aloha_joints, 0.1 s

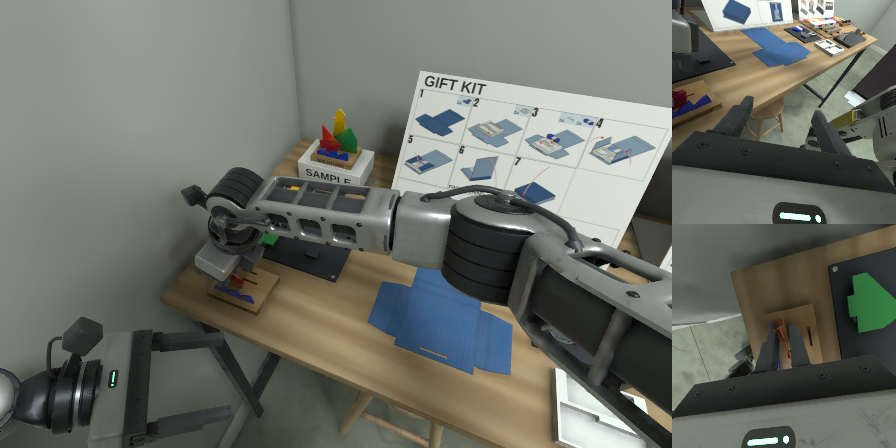R joints 67 -12 -89 59 -114 64 5, 450 188 50, 13 32 -94, 92 -38 0, 16. L joints -30 14 18 128 85 -82 -74, 268 150 92, 29 -87 -40, -95 -31 -1, 82. Torso joints 463. Base. Head 0 46. Camera 120 0 517, 69 0 -72, 1 -100 0
[-0.520, 0.243, 0.307, 2.240, 1.477, -1.440, -1.294, 0.74, 1.171, -0.201, -1.546, 1.032, -1.991, 1.111, 0.080, 0.14, 0.463, 0.000, 0.000, 0.000, 0.005, 0.806]

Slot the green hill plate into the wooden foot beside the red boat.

[-0.520, 0.243, 0.307, 2.239, 1.477, -1.439, -1.295, 0.94, 1.172, -0.200, -1.546, 1.034, -1.991, 1.112, 0.081, 0.14, 0.463, 0.000, 0.000, 0.000, 0.006, 0.804]
